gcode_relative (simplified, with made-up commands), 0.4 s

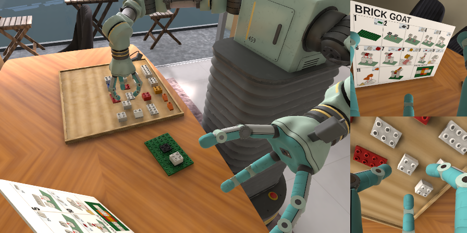R 519 -217 822, 0 0 -100, 7 100 0, 58, tips 0 -37 146, 32 19 146, -32 19 146. L 539 398 1049, 92 -2 -39, 30 -57 76, 142, tips 0 82 147, 71 -41 147, -71 -41 147. Base. Camera 718 524 1345, -38 -66 -65, -88 47 4

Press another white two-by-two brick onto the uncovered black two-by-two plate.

T1 G91 G1 X-0.1 Y-0.4 Z-31.9 A-0.1 B0.1 C-0.9 S44.2
T1 M100 (thumb) 0.0 3.9 -1.1
T1 M100 (index) -4.1 -1.7 -1.0
T1 M100 (middle) 4.1 -1.7 -1.0
